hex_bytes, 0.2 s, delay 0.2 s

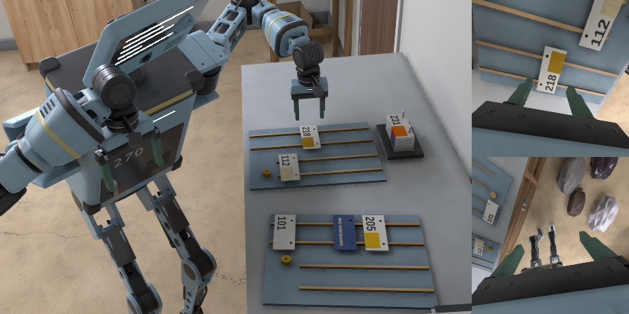R -279 725 951, 0 100 0, -77 0 -64, 110. L 145 984 1524, 0 100 0, -100 0 -1, 66. Base. Camera 1088, -5 59 80, 100 9 0

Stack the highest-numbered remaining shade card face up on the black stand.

8008008008008008000007FE8008837FE7FF80F667800800800
